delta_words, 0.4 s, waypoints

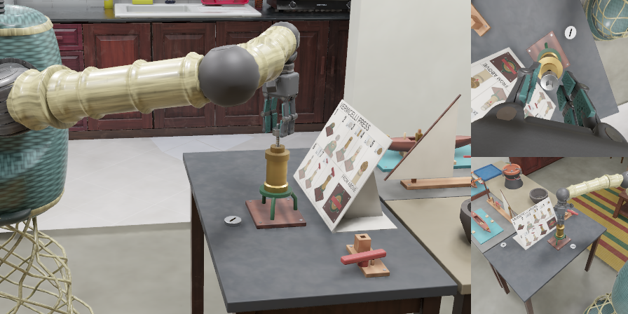R 123 536 1715, -1 100 0, -78 0 63, 42. Camera 791, 1 34 94, 100 -2 0

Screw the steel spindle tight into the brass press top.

R left 1 down 1 cw 7 close 25
